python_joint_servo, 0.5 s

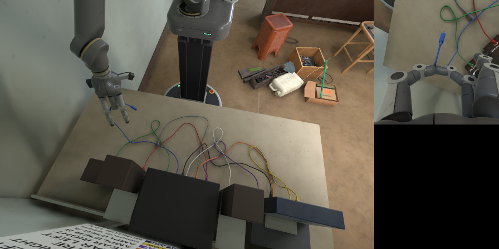R joints 42 34 20 110 -34 41 -45, 538 -235 224, 6 -6 -100, 88 47 2, 0, tips 0 -12 159, 30 95 176, 0 6 161, -30 95 176. Torso joints 898. Base. Camera 876 158 863, -42 -10 -90, -22 98 0
arm.servo_j([0.729, 0.595, 0.354, 1.924, -0.592, 0.709, -0.783])
arm.gripper.move(0.000)
arm.move_thumb(0.000, -0.012, 0.159)
arm.move_index(0.030, 0.095, 0.176)
arm.move_middle(0.000, 0.006, 0.161)
arm.move_ring(-0.030, 0.095, 0.176)
torso.move(0.898)
base.move(0.000, 0.000, 0.000)

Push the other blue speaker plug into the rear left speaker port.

arm.servo_j([0.636, 0.629, 0.199, 1.892, -0.521, 0.705, -0.296])
arm.move_thumb(0.000, 0.003, 0.148)
arm.move_middle(0.000, -0.017, 0.144)
